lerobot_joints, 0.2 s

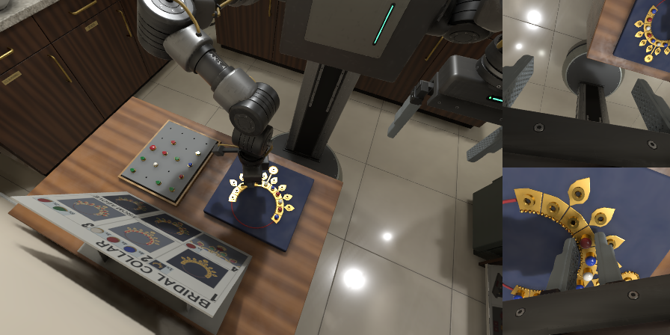R joints 96 14 -115 99 -66 3 58, 502 -119 43, 0 0 -100, -90 -44 0, 20. L joints 142 18 -122 97 -72 47 162, 500 180 383, 0 0 -100, 0 -100 0, 110. Torso joints 686. Base. Camera 826 -6 679, -49 -17 -85, -37 93 3
{"right_j1.pos": 96.5, "right_j2.pos": 14.4, "right_j3.pos": -114.6, "right_j4.pos": 99.3, "right_j5.pos": -66.4, "right_j6.pos": 2.8, "right_j7.pos": 57.9, "right_grip.pos": 18, "left_j1.pos": 141.8, "left_j2.pos": 18.0, "left_j3.pos": -121.7, "left_j4.pos": 97.1, "left_j5.pos": -72.2, "left_j6.pos": 46.7, "left_j7.pos": 162.4, "left_grip.pos": 100, "t1.pos": 686.0, "forward.pos": 0.0, "left.pos": 0.0, "turn_left.pos": 0.0}

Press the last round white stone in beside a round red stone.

{"right_j1.pos": 97.3, "right_j2.pos": 14.7, "right_j3.pos": -114.1, "right_j4.pos": 100.1, "right_j5.pos": -67.0, "right_j6.pos": 3.4, "right_j7.pos": 58.3, "right_grip.pos": 18, "left_j1.pos": 141.9, "left_j2.pos": 18.1, "left_j3.pos": -121.6, "left_j4.pos": 97.2, "left_j5.pos": -72.2, "left_j6.pos": 46.7, "left_j7.pos": 162.5, "left_grip.pos": 100, "t1.pos": 685.9, "forward.pos": 0.1, "left.pos": 0.0, "turn_left.pos": 0.0}
